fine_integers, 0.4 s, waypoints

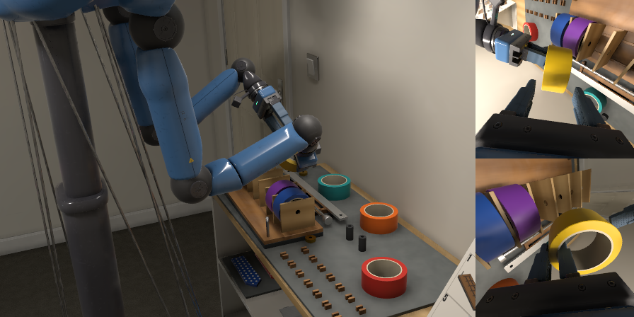R 480 -28 190, 22 68 -70, 2 71 70, 18. L 475 69 269, 27 -68 -68, 2 71 -71, 66. Base. Camera -152 -1403 814, 29 88 -37, 94 -33 -7
48015,-2756,18961,1577,27223,11165,1757,47492,6904,26876,-1266,26577,-11019,6559,0,0,0

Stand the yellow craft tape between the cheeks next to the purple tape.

47986,-2792,19046,1585,27175,11274,4,48371,4682,24824,-1259,26571,-11005,6559,1,-6,-2
